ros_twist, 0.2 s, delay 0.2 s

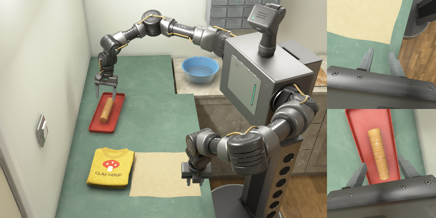R 602 -507 109, 19 14 -97, 88 -47 10, 75. L 418 175 107, -8 -19 -98, -93 38 0, 37. Base. Camera 877 1001 1233, -29 -72 -63, -93 37 0

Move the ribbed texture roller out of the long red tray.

right_twist: {linear: {x: 0.002, y: 0.002, z: -0.086}, angular: {x: -0.02, y: 0.01, z: 0.00}}
right_gripper: {position: 0.062}
left_twist: {linear: {x: 0.000, y: 0.000, z: 0.000}, angular: {x: 0.00, y: 0.00, z: 0.00}}
left_gripper: {position: 0.037}
cmd_vel: {linear: {x: 0.000, y: 0.000}, angular: {z: 0.00}}
